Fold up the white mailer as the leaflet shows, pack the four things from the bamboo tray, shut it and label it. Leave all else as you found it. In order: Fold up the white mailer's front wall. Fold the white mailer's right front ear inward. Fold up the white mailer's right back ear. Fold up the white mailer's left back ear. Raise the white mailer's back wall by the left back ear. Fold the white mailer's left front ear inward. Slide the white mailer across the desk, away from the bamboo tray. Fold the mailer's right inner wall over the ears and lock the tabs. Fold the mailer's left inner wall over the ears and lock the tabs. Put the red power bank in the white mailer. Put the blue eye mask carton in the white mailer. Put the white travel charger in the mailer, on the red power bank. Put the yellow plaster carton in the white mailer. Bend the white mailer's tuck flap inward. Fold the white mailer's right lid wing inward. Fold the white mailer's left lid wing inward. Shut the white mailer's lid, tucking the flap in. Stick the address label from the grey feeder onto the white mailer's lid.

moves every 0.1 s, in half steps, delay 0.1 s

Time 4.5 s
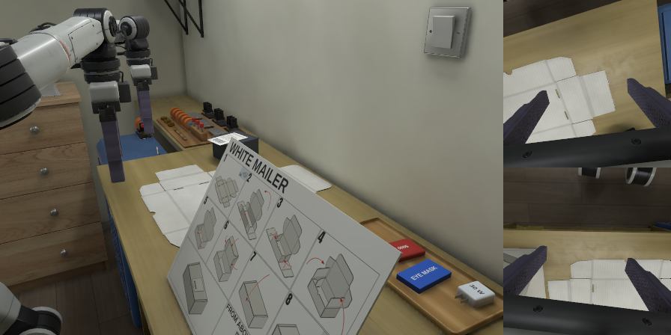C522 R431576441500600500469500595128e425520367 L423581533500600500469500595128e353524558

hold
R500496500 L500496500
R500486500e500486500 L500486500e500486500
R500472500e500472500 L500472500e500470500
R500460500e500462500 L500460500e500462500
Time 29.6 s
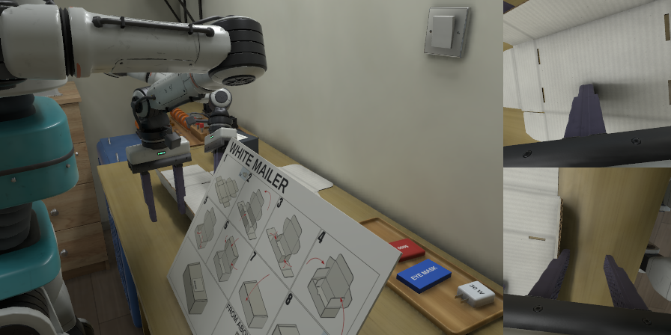C522 R450614456502600501411502454056e494517405 L476622498498587450455544578000e409533530

R528518438
R540512475
R551508513
R552504532500500497500
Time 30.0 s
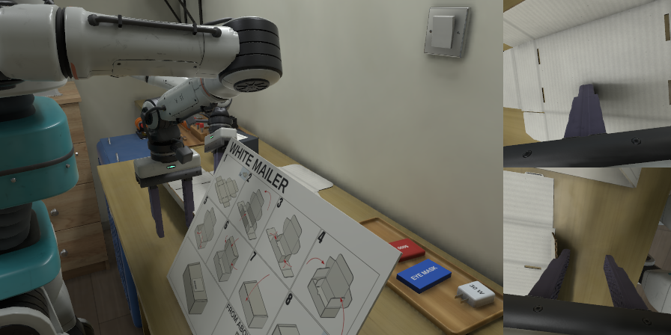C522 R457617447500600500411500454056e499517394 L476622498498587450455544578000e409533530

R546504541503500494500
R533504550505500491500
R517504555505500491500
R500502555505500491500
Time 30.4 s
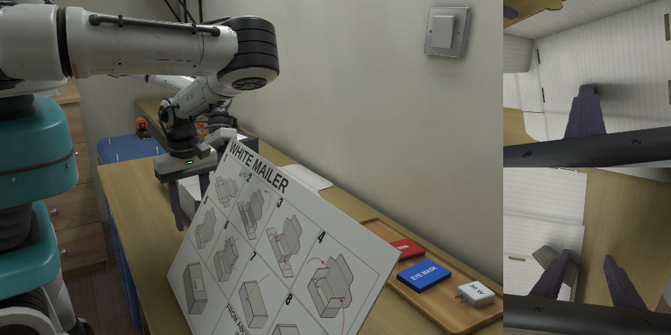C522 R465617454504600502411504454055e498517396 L476622498498587450455544578000e409533530

R486502553505500491500
R475500550503500494500
R470500543501500499460
R481502526500500500460
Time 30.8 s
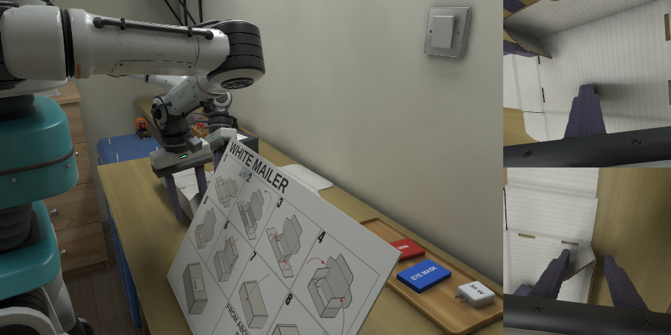C522 R462617467509599505412510455056e493518406 L476622498498587450455544578000e409533530

R493502507500500500460
hold
R501500499500500500463
hold
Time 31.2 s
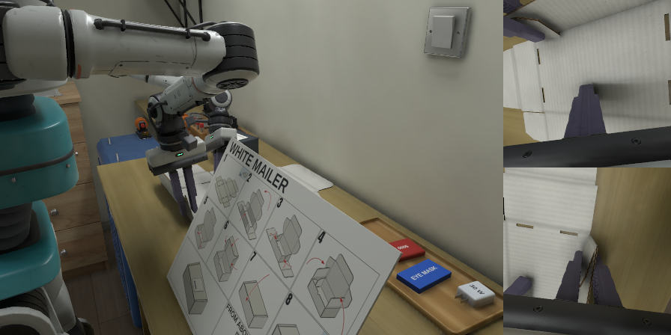C522 R460618469509599505412511455016e491519410 L476622498498587450455544578000e409533530

hold
hold
R499502499499498501525
hold
hold
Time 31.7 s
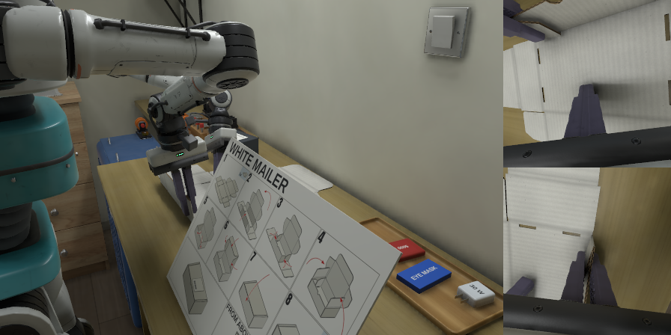C522 R460618469510599505411511455009e491519409 L476622498498586450455544578000e409533530

R499502499
hold
hold
R500494500
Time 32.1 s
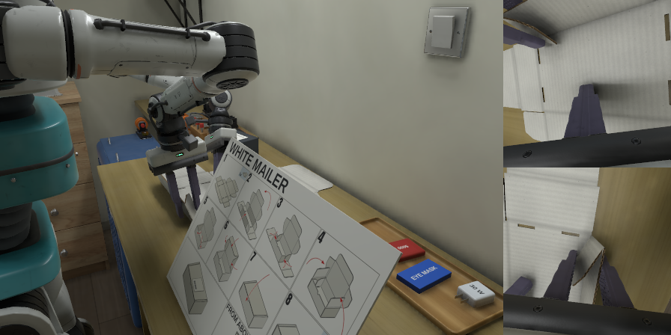C522 R460618469509599505412510454034e491519409 L476622498498586450455544578000e409533530

R499462499
R499428499500502500466
R514420497501512501500
R531432493500526503500
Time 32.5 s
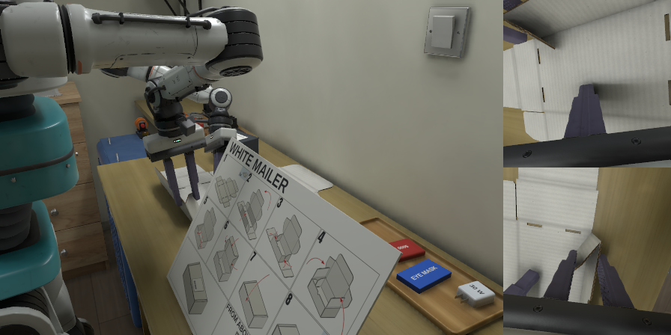C522 R460609469509599505411511455034e493514408 L476621498498586450455544578000e409533530

R558460488499544504500
R576486487499556507500
R584496486500562506500
R586498485500564506500
